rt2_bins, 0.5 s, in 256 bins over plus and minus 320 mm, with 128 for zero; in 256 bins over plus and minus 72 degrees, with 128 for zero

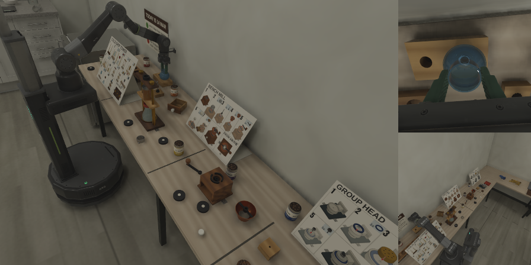R 711 -124 112, 0 0 -100, -15 -99 0, 49. Base. Camera -330 -1575 982, 55 54 -64, 74 -67 7

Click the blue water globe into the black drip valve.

0 128 129 146 128 128 128 164 128 128 128
